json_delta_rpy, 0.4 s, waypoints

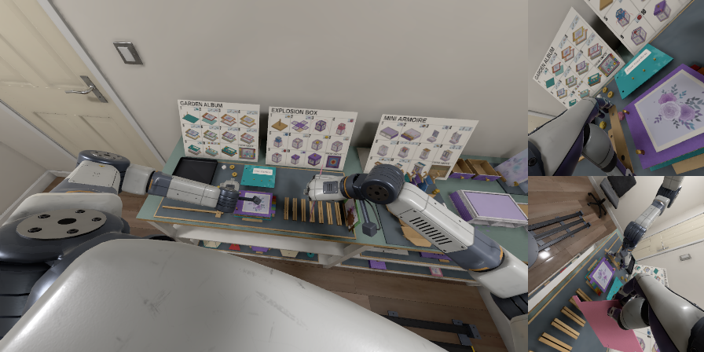R 441 -37 248, 35 6 -93, -25 97 -3, 0, tips 17 42 124, 21 56 126, 5 54 125, -12 49 121, -28 50 109. L 416 287 70, -5 17 -98, -94 -35 -2, 96, tips 15 21 118, 21 -113 120, 4 -112 121, -12 -107 121, -28 -105 102. Base. Head 21 55. Camera 119 25 771, 54 21 -82, 36 -93 0

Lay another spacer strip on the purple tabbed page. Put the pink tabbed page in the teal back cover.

{"right": {"position": {"x": -1.3, "y": 0.6, "z": 5.0}, "thumb": {"thumb_x": 4.3, "thumb_y": 41.1, "thumb_z": -26.3}, "index": {"index_x": -1.4, "index_y": -28.2, "index_z": -15.0}, "middle": {"middle_x": 0.2, "middle_y": -10.6, "middle_z": -6.5}, "ring": {"ring_x": 0.4, "ring_y": -2.4, "ring_z": -1.0}, "little": {"little_x": 0.1, "little_y": 0.0, "little_z": 0.0}}, "left": {"position": {"x": 2.5, "y": -5.4, "z": -0.3}, "rotation": {"roll": 0.0, "pitch": -0.3, "yaw": 0.0}, "thumb": {"thumb_x": -0.4, "thumb_y": -2.7, "thumb_z": 0.7}, "index": {"index_x": -0.2, "index_y": 4.6, "index_z": 1.8}, "middle": {"middle_x": 0.0, "middle_y": 0.0, "middle_z": 0.1}, "ring": {"ring_x": 0.0, "ring_y": 0.2, "ring_z": 0.1}, "little": {"little_x": -0.1, "little_y": 0.0, "little_z": 0.1}}, "base": {"forward": -0.2, "left": 0.0, "turn_left": 0.0}}
